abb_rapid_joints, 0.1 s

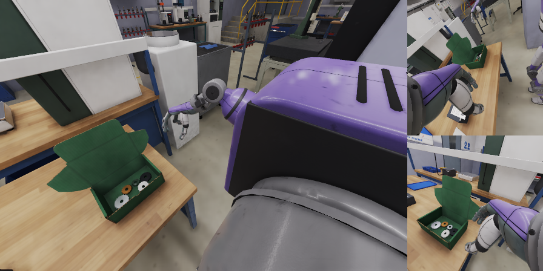R joints 7 53 13 118 76 -69 14, 399 -282 264, 0 43 -90, 98 18 9, 57, tips 15 11 124, 24 83 125, 6 83 125, -10 40 66. L joints 67 113 -78 124 126 -46 -64, 249 370 263, 0 0 -100, -57 82 0, 42, tips 15 -18 124, 21 -75 125, 4 -75 126, -13 -76 122. Torso joints 531. Base. Head -50 45. Camera 66 -64 629, 45 -54 -71, -77 -64 0
T_ROB_R: MoveAbsJ [7.2,53.3,13.1,117.7,76.5,-68.7,13.8], vmax, fine, tool0;
T_ROB_R: g_MoveTo 57.0;
T_ROB_R: Set_thumb [15.1,10.9,124.4];
T_ROB_R: Set_index [23.6,82.8,125.3];
T_ROB_R: Set_middle [6.3,82.9,125.3];
T_ROB_R: Set_ring [-9.8,40.4,66.1];
T_ROB_L: MoveAbsJ [67.3,113.3,-77.6,123.5,126.3,-46.1,-63.9], vmax, fine, tool0;
T_ROB_L: g_MoveTo 41.9;
T_ROB_L: Set_thumb [14.8,-18.3,124.3];
T_ROB_L: Set_index [21.3,-75.4,125.4];
T_ROB_L: Set_middle [3.9,-75.1,125.6];
T_ROB_L: Set_ring [-12.8,-75.8,121.8];
Set_torso [530.8];
Set_base [0.0,0.0,0.0];
Set_head [-50.0,45.0];

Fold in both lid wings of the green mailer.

T_ROB_R: MoveAbsJ [7.2,53.4,13.1,117.9,76.4,-68.7,14.0], vmax, fine, tool0;
T_ROB_R: g_MoveTo 57.3;
T_ROB_R: Set_thumb [15.2,10.9,124.4];
T_ROB_R: Set_index [23.7,82.5,125.5];
T_ROB_R: Set_middle [6.3,82.2,125.0];
T_ROB_R: Set_ring [-9.8,40.4,66.5];
T_ROB_L: MoveAbsJ [67.4,113.4,-77.7,123.4,126.4,-46.1,-64.1], vmax, fine, tool0;
T_ROB_L: Set_thumb [14.9,-18.7,124.2];
T_ROB_L: Set_index [21.3,-74.8,125.4];
T_ROB_L: Set_middle [3.9,-74.4,125.5];
T_ROB_L: Set_ring [-12.7,-75.0,121.8];
Set_base [-3.3,-15.6,-0.6];
Set_head [-49.9,45.0];
